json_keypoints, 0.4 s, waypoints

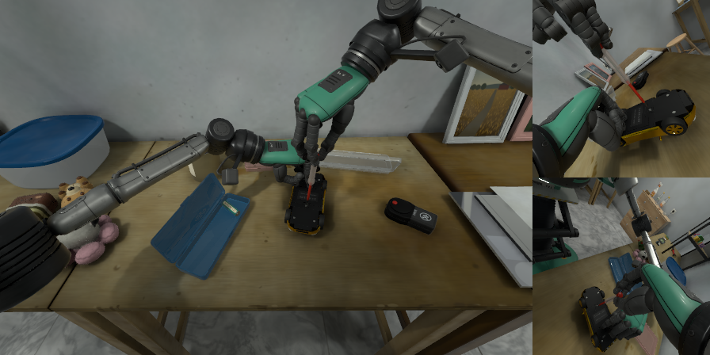R 553 -50 177, -1 5 -100, -49 87 5, 3, tips 15 39 124, 24 56 125, 7 57 125, -10 43 56, -22 42 51. L 614 -48 51, 7 -47 -88, -9 88 -47, 0, tips 21 -44 80, 17 -50 125, 6 -44 74, -10 -40 66, -22 -38 60. Base. Head 5 25. Camera 222 7 418, 74 7 -67, 8 -100 -2
{"right": {"points": [554.3, -56.1, 296.4, 558.6, -59.4, 176.0, 547.5, -39.8, 177.2], "thumb": [15.1, 38.6, 124.4], "index": [24.0, 55.6, 125.4], "middle": [6.6, 56.8, 125.1], "ring": [-10.3, 42.8, 56.2], "little": [-21.9, 41.9, 51.3]}, "left": {"points": [605.3, 8.0, 156.9, 612.7, -39.5, 46.5, 614.4, -57.0, 56.0], "thumb": [20.8, -43.7, 80.4], "index": [16.8, -50.3, 125.2], "middle": [5.9, -43.7, 74.3], "ring": [-9.9, -40.0, 66.3], "little": [-22.0, -38.4, 59.8]}, "base": [0.0, 0.0, 0.000], "head": [0.081, 0.429]}

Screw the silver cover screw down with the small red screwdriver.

{"right": {"points": [550.3, -31.5, 295.7, 556.0, -45.0, 176.2, 546.1, -27.7, 175.4], "thumb": [16.6, 49.6, 120.7], "index": [22.4, 49.4, 123.2], "middle": [6.2, 52.0, 122.9], "ring": [-10.6, 42.2, 55.7], "little": [-21.2, 41.0, 52.0]}, "left": {"points": [605.8, 8.2, 155.5, 613.1, -39.1, 45.1, 614.8, -56.6, 54.5], "thumb": [20.8, -43.8, 80.3], "index": [15.8, -53.9, 125.1], "middle": [5.9, -43.7, 74.2], "ring": [-10.0, -39.8, 66.7], "little": [-22.0, -38.4, 60.2]}, "base": [0.0, 0.1, 0.000], "head": [0.078, 0.429]}
